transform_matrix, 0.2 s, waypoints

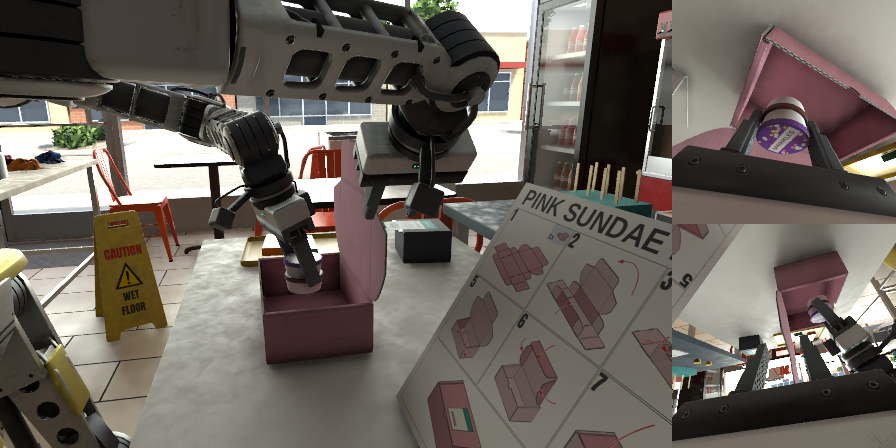R 560 -178 236, 1 69 -72, -100 2 1, 41. L 470 -42 115, 31 8 -95, -25 97 0, 57. Base. Camera 385 -688 357, 20 95 -25, 98 -21 -2
right matrix: -0.021 -1.000 0.006 0.560 -0.720 0.019 0.694 -0.178 -0.694 0.010 -0.720 0.236; gripper: 0.041
left matrix: -0.915 -0.252 0.314 0.470 -0.238 0.968 0.083 -0.042 -0.325 0.001 -0.946 0.115; gripper: 0.057
base: 0.000 0.000 0.000

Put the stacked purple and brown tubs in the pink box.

left matrix: -0.916 -0.250 0.314 0.471 -0.236 0.968 0.082 -0.043 -0.325 0.001 -0.946 0.069; gripper: 0.055
